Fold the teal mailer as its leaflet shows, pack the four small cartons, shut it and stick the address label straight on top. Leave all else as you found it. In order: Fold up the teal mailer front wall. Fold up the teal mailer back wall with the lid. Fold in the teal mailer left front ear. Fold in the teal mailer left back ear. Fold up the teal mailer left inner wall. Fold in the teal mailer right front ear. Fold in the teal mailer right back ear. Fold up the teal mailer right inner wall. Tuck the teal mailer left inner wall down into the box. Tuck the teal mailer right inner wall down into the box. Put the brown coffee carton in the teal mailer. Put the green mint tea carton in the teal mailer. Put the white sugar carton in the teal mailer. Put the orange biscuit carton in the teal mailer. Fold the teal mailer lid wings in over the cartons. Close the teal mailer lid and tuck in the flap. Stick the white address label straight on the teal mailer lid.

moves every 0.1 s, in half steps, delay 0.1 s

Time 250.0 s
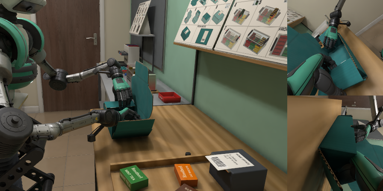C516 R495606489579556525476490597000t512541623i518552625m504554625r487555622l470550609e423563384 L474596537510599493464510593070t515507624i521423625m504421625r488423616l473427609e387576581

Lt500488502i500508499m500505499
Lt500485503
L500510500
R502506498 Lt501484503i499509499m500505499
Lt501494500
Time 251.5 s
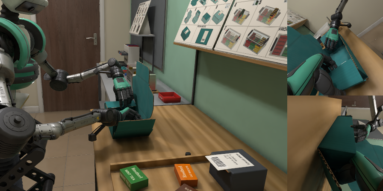C516 R496606490578557525476490597000t512541623i518552625m504553625r487555621l470550609e423563384 L475595537511599488465515592066t515504623i521424625m504422625r488425621l473427609e387577580

Lt499497502i500491500m500494500r501490500
Lt498496502i500489500m500492500r501489500l500492500
Lt499498501i500494500r501487501
Lt501500500i500502500m500501500r500494501
Lt501505499i500506500m500505500r499500501
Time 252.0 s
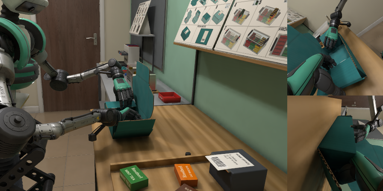C516 R496606490578557525476490597000t512541623i518552625m504553625r487555621l470550609e423563384 L475596538509599489464514592077t513506625i521414625m504414625r489412621l473418610e387576581

Lt501510496r499506500
Lt500512496m500508500r499507500
Lt500511496m500509499r500508499
Lt499500500i500501500m500510499r500511499
Lt499495502m500508498r500511498
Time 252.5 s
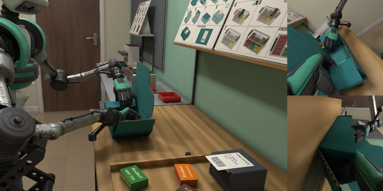C516 R496606490578557525476490597000t512541623i518552625m504553625r487555621l470550609e423563384 L475596537509599489464514592083t514519620i521420625m504422625r488417621l473417610e387576580

Lm500505498r500511498
Lt500495502m500498499
R502510498 L500500504490500499500t502491503m501491501r500505500
R502514498 L502496504476500497500t503489503m501488502r501502501
R502518498 L504494504468498496500m500493501r501499502
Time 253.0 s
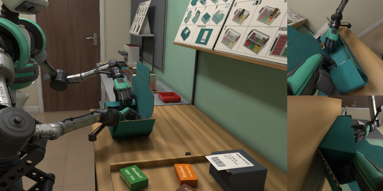C516 R496606490578557525476490597000t512541623i518552625m504553625r487555621l470550609e423563384 L475595537510599487465516592079t513516622i521420625m504423624r488422620l473417610e387577580

R502520498 L504494502466498498500m499500500r501497502
R502520498 L504496502466500498500m499504500r500495501
R502520496 L504496502466500496500r499495499
L504494502468500496500r499499499
L504494502468500496500r499501499
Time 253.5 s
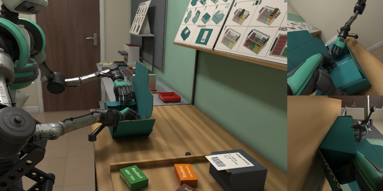C516 R495606490578557525476490597000t512541622i518552625m504553625r487555621l470550609e423563384 L475593537513589457466545583072t516507624i521420625m504419625r488417622l473417610e384580577

L504498500478500497500
L502500498t500498501r500502500
hold
hold
Lt500491501
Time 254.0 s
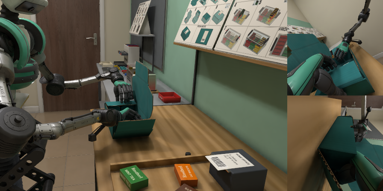C516 R495606490578557525476490597000t512541622i518552625m504553625r487555621l470550609e423563384 L475592537514583446466555576073t516508624i521420625m504420625r488419621l473417610e383582575

Lt500487501
hold
Rt506525488i501484493r501498499
hold
hold
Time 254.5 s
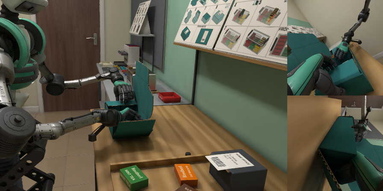C516 R496606490578557525476490597000t512541622i518553625m504553625r487555621l470549609e423563384 L475592537514583446466555577065t516500625i521420625m504420625r488419621l473417610e383581575

hold
Ri503483492l503500500
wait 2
Li501507501m500508501r499508501l498511501
Lm500507501l499512501
Li500507501m500508501r499508501l499511501
Li499509499m500509499r500509500l501507499
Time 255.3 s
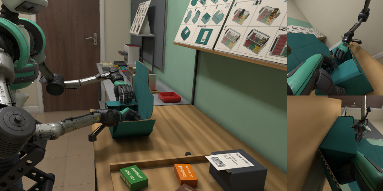C516 R496606490578557525476490597000t512541622i519553625m504553625r488555621l470549609e423563384 L475592537514583446466555577059t516499625i522425626m504425626r487425622l471426610e383582575

Li499510499m500509499r501509499
Lm500509499
Lm500509499l500502499
Lm500509498
Lm500509497l500501500
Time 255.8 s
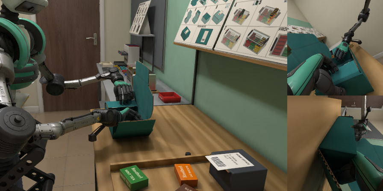C516 R496606490578557525476490597000t512541622i519553625m504553625r488555621l470550609e423563384 L475592537514583446467555577048t516499625i521436625m504436626r488435621l473433609e383582575

Lm500505498
Rt507525488r500499500l504500500 Lm500499499
hold
Li500506500m501510495r500507500l500507500
Li500512496m501511494r500512495l501511498
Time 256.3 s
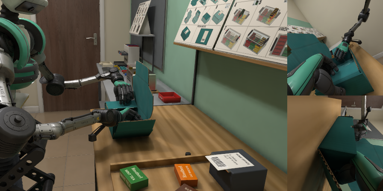C516 R496606490578557525476490597000t512541622i519553625m504553625r488555621l470550609e423563384 L475592537514583446467555576045t516499625i521437625m504441623r488436621l473434609e383582575

Li500512496m501511494r500512495l501511498
Li500512495m500511493r501511495l503510497
Li500510495m500510492r501510495l503508497
Lm500510492l503506497
Lm498509494
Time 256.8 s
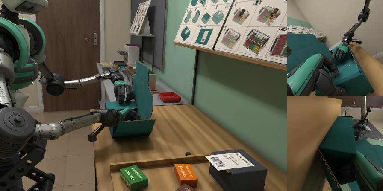C516 R496606490578557525476490597000t512541622i519553625m504553625r488555622l471550609e423563384 L475592537514583446467555576030t516500625i521454620m506455615r488452615l475449606e383582575

Lm500505499l501502498
hold
hold
hold
L505506491509500505500
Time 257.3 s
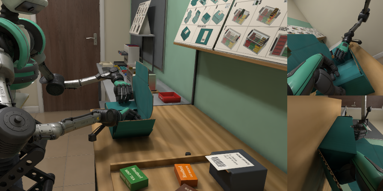C516 R496606490578557525476490597000t512541622i519553625m504553625r488555622l470550609e423563384 L475592537514583446467555577026t515500625i521457618m505461612r489456613l477453603e383581575

L508508483521500507500
L508512481527500509500
L508514483527500509500
Rt507525488r500497499 L508518485525500509500
L506522487525500507500m499491506
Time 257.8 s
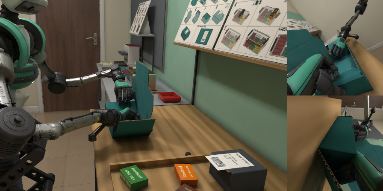C516 R496606490578557525476490597000t512541622i519553625m504554625r488555622l470550609e423563384 L476594535509592461464539585026t516501624i521457618m505463611r489456613l477453603e386579577

L505526489527500507500m499490508
L503530488527500509500m499490508
L503538490527500509500m499489507
L503546492525502509500m500491506
L501544494515500508500m501494505r501500501
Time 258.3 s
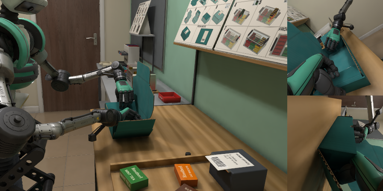C516 R496606490578557525476490597000t512541622i519553625m504554625r487555622l470550609e423563384 L477598534504599485463516591033t515503624i521457618m504453617r489456612l477453603e391576578

Li499500501m501507495r500499502
Li499501501r500499503
Li499502501
L502534498500500504500i500503500m500505497
L502520496i500503500m500505497
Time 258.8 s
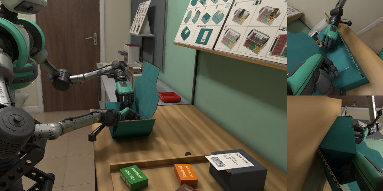C516 R496606490578557525476490597000t512541622i519552625m504554625r487555622l470550609e423563384 L477599533502600492463509592033t515503624i520457617m505453617r489457611l477453603e392575578

L503504494i500502501m500505498r499498503
L506500487
Rt507525488i500484493r501496498l503500500 L506500481i501498500m500499501r500499499
L506506481i501494501
L506512487m499498501
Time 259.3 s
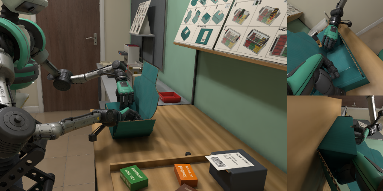C516 R496606490578557525476490597000t512541622i518553625m504553625r488554621l470550609e423563384 L477598532501600491463509592032t515504624i520458618m505456616r489456614l477453603e393575578

L503518492i501497500
Ri503482492r500498499l504500500 L503522494i500502499m499499502
L503526494m500501502r500501501
L502528496
L502530496
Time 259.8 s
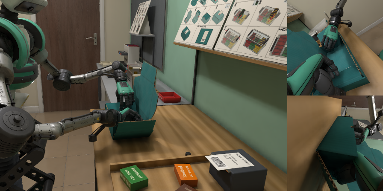C516 R496606489579556525476490597000t512541622i521553626m504553625r488554621l470550609e423563384 L477599531502600491463509592034t515504624i521455618m504454615r489456612l477453603e393576577

Li500501500m500501502r500500501
hold
Lm500502502r500499502
R500522500498500502500 L502528496r500498502
R500520502498500500500 L502524496m500503501r500498503
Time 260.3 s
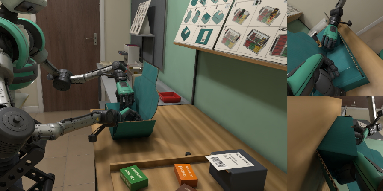C516 R496606489579556525476490597000t512541622i523553626m504553625r488554621l471550609e423563384 L477599531502600492463508593033t515504624i521456618m505456615r489457612l477453603e393576577

R500518502500500498500 L502516496r500498502
R502516500500500496500 L502510496
R502514500501500494500 L502504496
L502504496
R502514500i496481491r500499500
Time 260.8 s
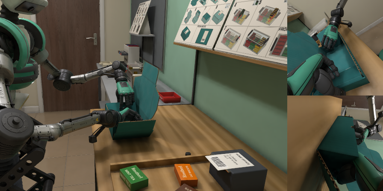C516 R496606490580554526476490597000t513541622i523553626m504553625r488554621l472550609e422564384 L477599531501600492463508593033t515504624i521457618m504455616r489455615l477453603e393576577

Lm501500499r500501498
Lm501500498
hold
Lr500501499
L503504494m500502499r500502498
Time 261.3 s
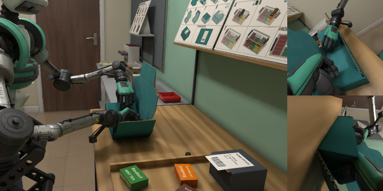C516 R496605490580554526476490597000t514541622i523553626m504553625r488554621l472550609e422564384 L477599531501600491463509592033t515503624i521456618m505455615r489455613l477453603e393576577

Li499501500m500503500r500504498
L502498500488500499500
R502514500500500496500 L499488508475500493500m500501501r501501500
Rt504524488i496480490r500498499 L498484516465498492500m500501500r501501500
L498480518463498492500m500502499
L498482520463500490500m500503498
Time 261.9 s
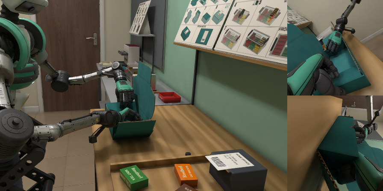C516 R496605490580553526476490596000t514541622i523553626m504553625r488554621l472550609e422564384 L477596533506596473464527589029t515500625i520457618m505455617r489457613l477453603e390577577

L498482518463500490500
L499488512475500493500t500495500m501502498r500499500
hold
L502500500498500500500
Lt500496500i501499500m500497502
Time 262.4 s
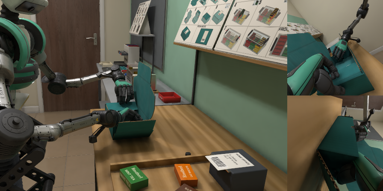C516 R496606490580554526476490596000t514541622i523553626m504553625r487554621l472550609e422564384 L476592535512588453466548581024t516497625i520458618m505457615r489456613l477453603e385580576

Li501497500m500498501
L503502494i501496500
Ri497479489 L505502489i500498500
L508506485512500503500i500501500
L508512485527500509500
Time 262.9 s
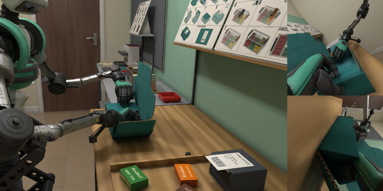C516 R496606490580554526476490596000t513541622i521553625m504553625r487554621l472550609e422564384 L477592534511588454466547581026t516496624i521455618m505455616r489456613l477453603e386580576

Ri499481491l501500500 L506516485537500510500m500500501
L504520486537500510500
L503518490525500507500m500500502
Lm500499503
hold
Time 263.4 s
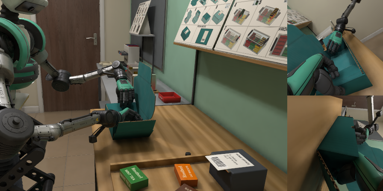C516 R496606490580554526476490597000t513541622i521553625m504553625r487554621l471550609e422564384 L478595532505597478464522590026t516498624i521457617m505456616r489456613l477453603e391576578

hold
hold
L500512496506500503500
L501518494513500506500
L501524492517502506500
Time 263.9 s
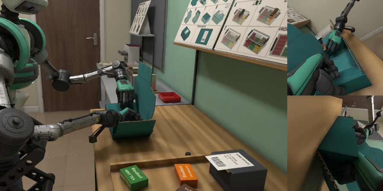C516 R496606490580554526476490597000t513541622i521553625m504553625r487554621l471550609e422564384 L478596532504598481463519591027t515498624i521457617m505455618r489456613l477453603e391576578

Ri499480490l501499500 L503524494515500506500
L501526494515500506500
L500530496515500506500
L500536496516500504500m499501497
L500538496516500504500
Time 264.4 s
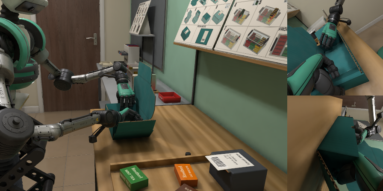C516 R496606490580554526476490597000t513541622i520553625m504553625r487554621l471549609e422564384 L478602531499600496463504593027t515498624i521457617m505455618r489456613l477453603e394575577

L500526498r500501500
L500514498
Lr500502500
hold
Lt503478500
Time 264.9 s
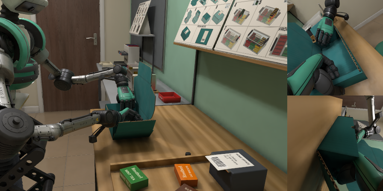C516 R496606490580554526476490597000t513541622i520553625m504553625r487554621l471549609e422564384 L478605532498600501463498593026t515497624i521457617m504456616r489457613l477453603e395575577

Lt502480501r500500499
L500506496
Lr499499498
hold
hold
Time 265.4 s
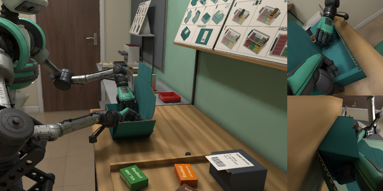C516 R496606490580554526476490597000t513541622i520553625m504553625r487553621l471549609e422564384 L477606532498600502463498593021t516492625i521457617m504456616r488456612l477453603e395575577

Rt504524489r501499500 Lm500500501r501502499
hold
hold
Lr501501502
Lr501503501
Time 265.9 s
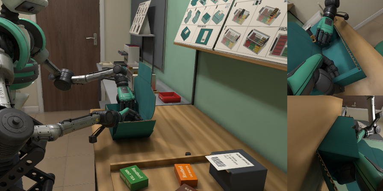C516 R496606490580554526476490597000t512541622i520553625m504553625r488553621l471549609e422564384 L477606532498600502463498593021t516492625i521457617m504455617r489456612l477453603e395575577

hold
Lr500503500
Lr500502499
L500506496r500501498
L498504500
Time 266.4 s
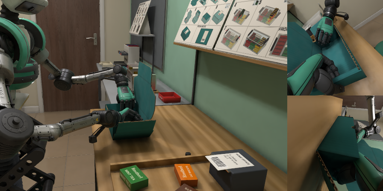C516 R496606490580554526476490597000t512541622i520553625m504553625r488553621l471549609e422564384 L477606532498600502463498593021t516492625i521457617m504456616r490458614l477453603e395575577

L496504504
L495504505498500502500
L495504507
L495504507498500500500r499499500
L495502507t502489499
